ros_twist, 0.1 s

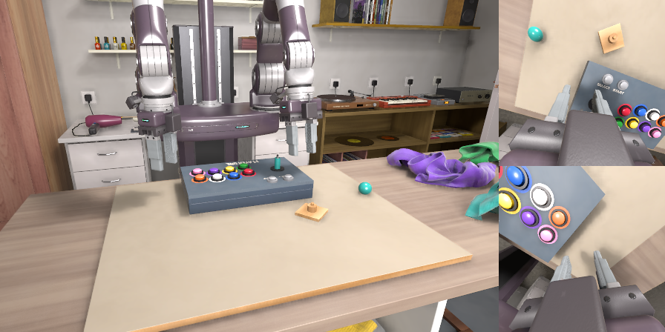R 396 -186 105, 0 0 -100, 79 -62 0, 45. L 437 150 118, 17 3 -98, 18 -98 0, 43. Base. Camera 1133 -192 353, -90 26 -34, 28 96 0

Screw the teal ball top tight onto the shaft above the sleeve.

right_twist: {linear: {x: 0.000, y: 0.000, z: 0.000}, angular: {x: 0.00, y: 0.00, z: 0.00}}
right_gripper: {position: 0.045}
left_twist: {linear: {x: 0.111, y: 0.197, z: -0.060}, angular: {x: -0.05, y: 0.21, z: 0.04}}
left_gripper: {position: 0.043}
cmd_vel: {linear: {x: 0.000, y: 0.000}, angular: {z: 0.00}}
